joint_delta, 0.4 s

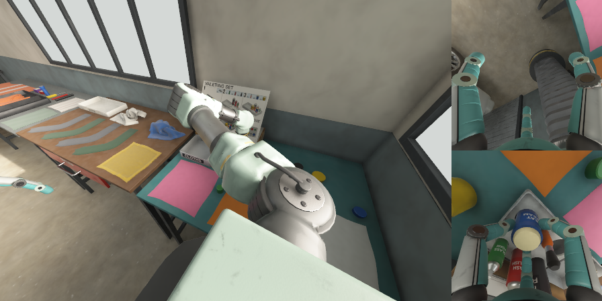R joints 97 22 118 99 69 69 24, 287 -601 91, 0 0 -100, 95 32 0, 43, tips 0 -30 146, 26 15 146, -25 14 146. L joints 106 14 -92 75 -115 118 -68, 550 46 347, 0 0 -100, 0 -100 0, 142, tips 0 82 147, 71 -41 147, -71 -41 147. Torso joints 442. Base. Head -60 42. Camera 69 -75 664, 37 -64 -67, -87 -50 0

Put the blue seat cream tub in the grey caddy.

R470506523484528490500485t500515495i481489492m516490493 L500500500501500500500500 B500500500
